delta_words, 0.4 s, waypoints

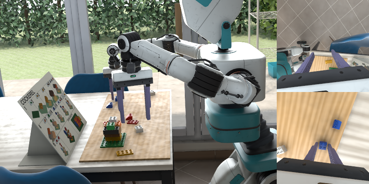R -161 705 2140, 0 100 0, -100 0 -4, 44. L -47 513 1326, 0 100 0, -99 0 -17, 76. Base. Camera 733, -2 30 95, 100 7 0

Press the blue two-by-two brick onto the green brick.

R down 2 tipaway 0 close 40 L right 0 B500500500
